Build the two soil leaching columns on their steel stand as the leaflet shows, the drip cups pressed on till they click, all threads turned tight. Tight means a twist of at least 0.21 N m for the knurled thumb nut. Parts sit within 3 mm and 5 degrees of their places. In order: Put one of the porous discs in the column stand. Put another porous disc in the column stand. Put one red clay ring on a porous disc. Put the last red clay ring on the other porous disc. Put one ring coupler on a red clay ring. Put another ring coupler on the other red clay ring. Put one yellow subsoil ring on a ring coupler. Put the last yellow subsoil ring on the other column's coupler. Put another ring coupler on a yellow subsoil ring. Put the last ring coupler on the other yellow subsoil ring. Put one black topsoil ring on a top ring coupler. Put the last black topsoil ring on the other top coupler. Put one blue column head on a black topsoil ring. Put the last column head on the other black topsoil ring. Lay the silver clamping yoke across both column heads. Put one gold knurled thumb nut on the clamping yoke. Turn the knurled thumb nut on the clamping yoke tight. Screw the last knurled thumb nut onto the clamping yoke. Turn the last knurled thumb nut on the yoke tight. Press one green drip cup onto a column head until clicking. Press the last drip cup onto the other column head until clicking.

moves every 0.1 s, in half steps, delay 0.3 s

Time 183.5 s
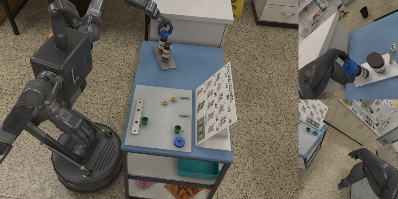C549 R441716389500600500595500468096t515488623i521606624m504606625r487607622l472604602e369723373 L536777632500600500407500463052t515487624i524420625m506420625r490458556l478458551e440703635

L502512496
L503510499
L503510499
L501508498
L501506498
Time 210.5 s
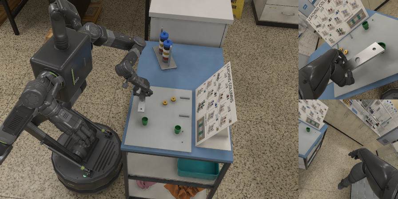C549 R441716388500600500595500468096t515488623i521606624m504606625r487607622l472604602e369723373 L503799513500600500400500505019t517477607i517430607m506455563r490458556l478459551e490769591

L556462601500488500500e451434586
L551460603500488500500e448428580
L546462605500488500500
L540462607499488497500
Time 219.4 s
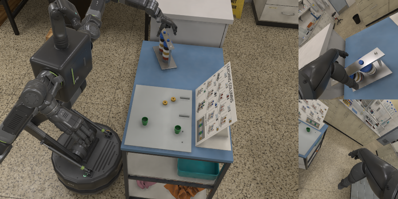C549 R441716389500600500595500468096t515488623i521606624m504606625r487607622l472604602e369723373 L538771622501600500403500477096t515512623i523395624m506394626r490460566l478461560e439712637

L517492407500510500500m500511500
L518496394499514502500i500507499m500511500
L517502387499516502500t500498498i500510500m500512500
L515508386500518500500t500493499i500511500m500512500
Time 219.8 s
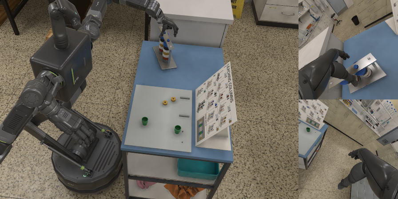C549 R441716389500600500595500468096t515488623i521606624m504606625r487607622l472604602e369723373 L540768613501600500402501479079t515501626i523407626m506405626r490460566l478461560e443714637

L513514386500518500500t500490500i500511500m500505500
L511516385500520500500t500489500i500504500m500506500
L509522386500520500500t500491500i500505500
L510526388500520500500t500498499m500504499
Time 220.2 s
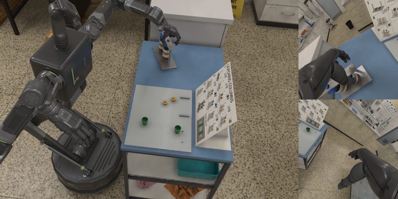C549 R441716389500600500595500468096t515488623i521606624m504606625r487607622l472604602e369723373 L543768591500600499401500489060t515494624i524417626m506420626r490460566l478461560e455725635

L507532389500522500500t500501500m500501500e566554450
L506536391500522500500t500499500m500501500
L507542394500520500500t500492499i500504499m500503499r500500499l501500499
L506548398500518500500t500498500i500501500m500499500r500499500l501500500
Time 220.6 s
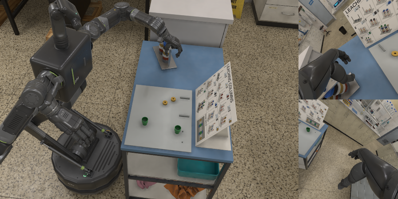C549 R441716389500600500595500468096t515488623i521606624m504606625r487607622l472604602e369723373 L545773568500600500400500503042t515483624i524425626m506426626r490460566l478461560e469738627

L506554398500518500500t500499500i500499500r500500501
L507558405500516500500i500498500r500500501
L507564409500514500500
L506566417501510498500
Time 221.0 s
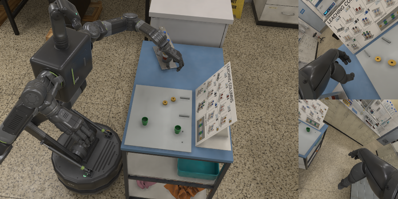C549 R441716388500600500595500468096t515488623i521606624m504606625r487607622l472604602e369723373 L547781546500600500401500517036t515479624i524428625m506428625r490460566l479461559e480749616

L503564434
L502558451498502499500
L503548473e503518479
L501536487
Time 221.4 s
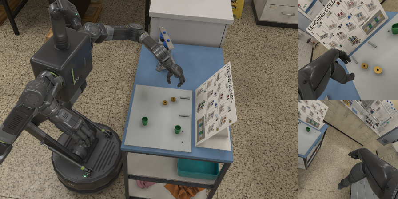C549 R441716388500600500595500468096t515488623i521606624m504606625r487607622l472604602e369723373 L548794528500600501404499526040t515480624i524426625m506425625r490460566l479461560e488759603

L501518498
hold
hold
hold
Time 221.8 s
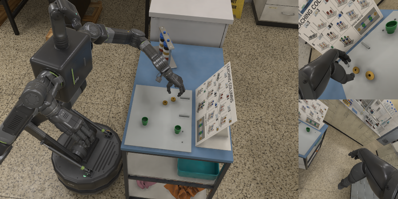C549 R441716388500600500595500468096t515488623i521606624m504606625r487607622l472604602e369723373 L548804521500600500404500527040t515480624i524426625m506425625r490460566l479461560e489764598

hold
hold
L498500504
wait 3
L501514503
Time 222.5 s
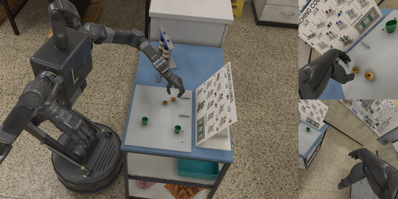C549 R441716388500600500595500468096t515488623i521606624m504606625r487607622l472604602e369723373 L548805521500600500404500527040t515480624i524426625m506425625r490460566l479461560e488764598

L501530503
L499544502
L500544500t500497500i500502500m500503500
L499540502i500501500m500502500r500500499
L501528503t500493499i500503500m500504499r500500498l500499498
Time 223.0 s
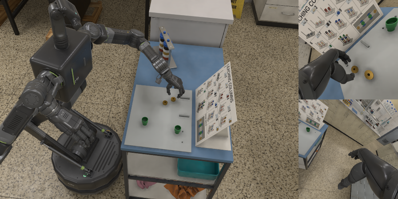C549 R441716388500600500595500468096t515488623i521606624m504606625r487607622l472604602e369723373 L548808521500600500404500527040t515480624i524426625m506425625r490460566l479461560e488765598

Lt499500500i500499500m500501500r500500499l500499500
L500504500t500497500i500502500m500503500
Lt500502500i500501500m500500501r500500501l500501501
Lt500498500i500502500m500501500
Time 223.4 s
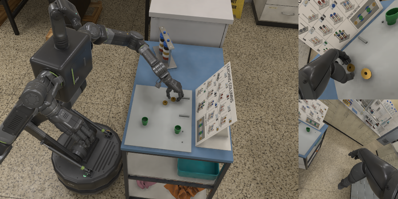C549 R441716388500600500595500468096t515488623i521606624m504606625r487607622l472604602e369723373 L548816521500600500404500527034t515477624i524427625m506428625r490460566l479461559e486768598

Lt500500501m500502500
Lt500497500i500507500m500506499
Lt500496500m500505500
Lt500495500i500504500m500505500
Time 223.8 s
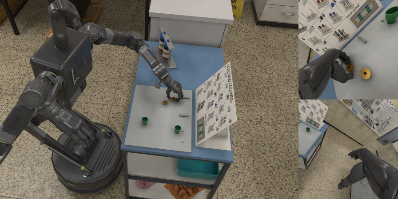C549 R441716388500600500595500468096t515488623i521606624m504606625r487607622l472604602e369723373 L548816521500600500404500527031t515476624i524429625m506430626r490460566l479461560e486768598

Lt500501500i500499500m500501500
Lt500496499i500502499m500501499
Lt501492498i499505499m500503499r500500497l500499498
Li500504499l501500497
Li500504499r500500497l501499497
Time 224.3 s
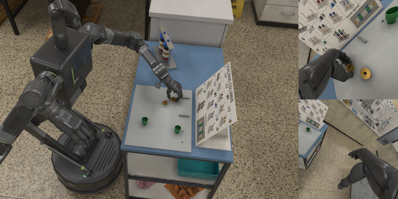C549 R441716388500600500595500468096t515488623i521606624m504606625r487607622l472604602e369723373 L548816521500600500404500527025t515474625i524434625m506435626r490460566l479461560e486768598

Lt501492498i500505499m500504498r500500497l501499497
Lr500500497
Lr500500497l500500498
Li499505499m500503499r500500497l500500498
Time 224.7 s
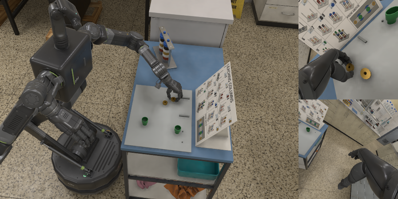C549 R441716388500600500595500468096t515488623i521606624m504606625r487607622l472604602e369723373 L548816521500600500404500527023t515473624i524434625m506435625r490460563l479461557e486768598

Lt500491498l500500498
L500494500r500499498l500499498
L499480502m500504499r500499498l500499498
L500460504t501491498
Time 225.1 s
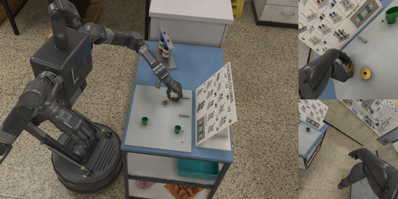C549 R441716388500600500595500468096t515488623i521606624m504606625r487607622l472604602e369723373 L548816521500600500404500527022t515472624i524435625m506436625r490460559l479460554e486768598

L498438519t501490498r499499499l500499499
L495424535i499506499
L493414556500498500500t501489497r499499499
L490412572i499506498m500505498r500498499e484442561
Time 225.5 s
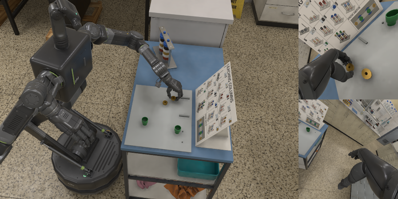C549 R441716388500600500595500468096t515488623i521606624m504606625r487607622l472604602e369723373 L548813521500600500404500527022t515472624i524435625m506436625r491459557l479459552e486767598

L490412587500496500500
L489416594
L488424597499496502500
L486430601
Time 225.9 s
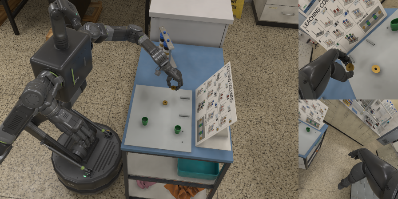C549 R441716388500600500595500468096t515488623i521606624m504606625r487607622l472604602e369723373 L547797531500600500404500526022t515472624i524435626m507436625r490458556l478458551e485759607

L486438607502496501500
L487446610502496501500
L486454612500496500500
L484460615500496500500
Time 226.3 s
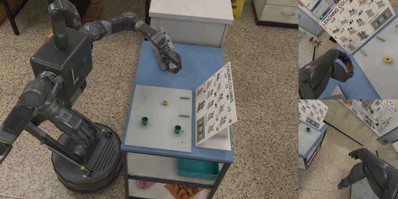C549 R441716388500600500595500468096t515488623i521606624m504606625r487607622l472604602e369723373 L544781550500600499403500524022t515472624i524435625m507436625r490457556l478458551e476746621

L485464618500494500500
L485470618
L485476618499496502500e422430518
L486480621499496502500t502490498
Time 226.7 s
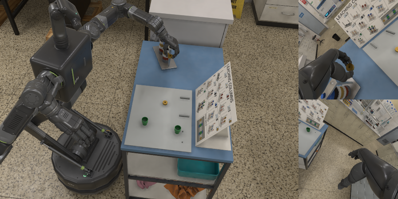C549 R441716389500600500595500468096t515488623i521606624m504606625r487607622l472604602e369723373 L541772573501600500402501521022t515472624i524435625m507436625r490457556l478458551e460730633

L487484619500494500500
L486486621
L486492621500496500500
L488494621
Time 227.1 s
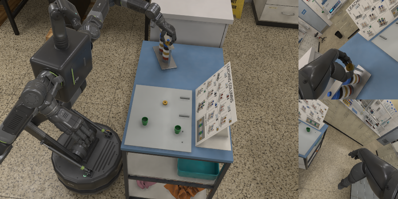C549 R441716389500600500595500468096t515488623i521606624m504606625r487607622l472604602e369723373 L538767597500600499402500518022t515472624i524435625m507436625r490457556l478458551e444716637

L487498619502498501500
L487498614502498501500
L488504602
L491510586
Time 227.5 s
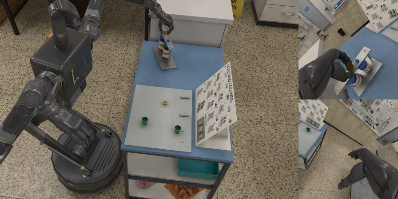C549 R441716389500600500595500468096t515488623i521606624m504606625r487607622l472604602e369723373 L535765622500600499401500515022t516472624i524435625m507436625r490457556l478458551e435710637

L496514559
L497516536
L498510514
hold
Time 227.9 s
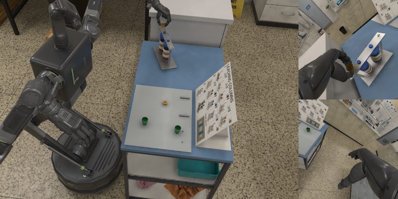C549 R441716389500600500595500468096t515488623i521606624m504606625r487607622l472604602e369723373 L532766643500600499401500514022t516472624i524435625m507436625r490457556l478458551e433712638

hold
L502498496
hold
hold
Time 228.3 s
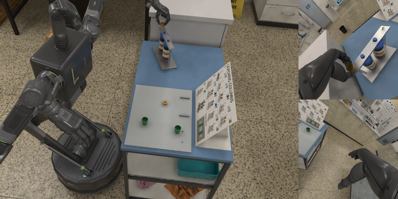C549 R441716389500600500595500468096t515488623i521606624m504606625r487607622l472604602e369723373 L532768648500600500401500515022t516472624i524435625m507436625r490457556l478458551e433713638

hold
L504498495
hold
L502498495
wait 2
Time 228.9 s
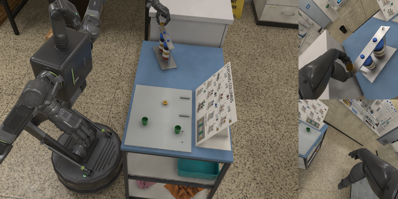C549 R441716389500600500595500468096t515488623i521606624m504606625r487607622l472604602e369723373 L532768647500600500401500515022t516472624i524435625m507436625r490457556l478458551e433713638

hold
L503498499
L504500500
L503504499t500489497m499503499
L503506499
L501506498
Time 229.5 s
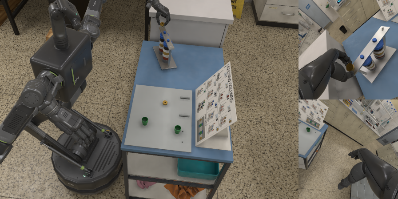C549 R441716389500600500595500468096t515488623i521606624m504606625r487607622l472604602e369723373 L532768647500600500401500514022t516472624i524435625m507436625r490457556l478458551e433713638

L501508498
L501510498
L503510497
L503508497
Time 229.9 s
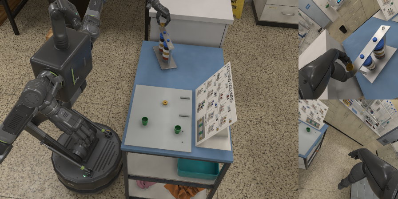C549 R441716389500600500595500468096t515488623i521606624m504606625r487607622l472604602e369723373 L532770648500600500401500515022t515472624i524435625m506436625r490457556l478458551e434713638

L501506498
hold
L503502499
hold
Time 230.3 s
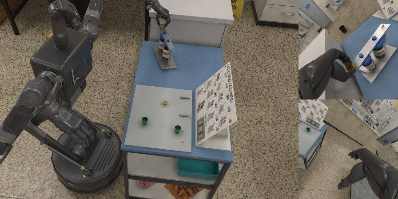C549 R441716389500600500595500468096t515488623i521606624m504606625r487607622l472604602e369723373 L532772647500600500401500515022t515472624i524435625m506436625r490457556l478458551e434714638

L503498499
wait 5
Lt501490498
Lt500496499i499503500m500501500
Lt500501500i500499500m500499500
hold
Lt500501500i500498500m500498500
L501500498t500502500i500498500m500497500
Lt500504500i500496500m500496500
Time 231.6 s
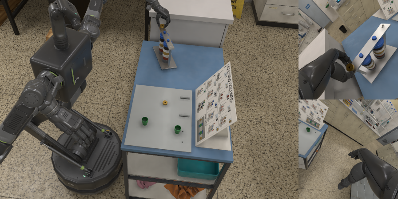C549 R441716389500600500595500468096t515488623i521606624m504606625r487607622l472604602e369723373 L532772647500600500401500515024t515474624i524434625m506436625r490457556l478458551e434714638

Li500497500
Lt500502500m500496500r500502504l501502502
Li500499500r500501503l500501503
Li500499500r500502507l501502506
L517498505r500500504
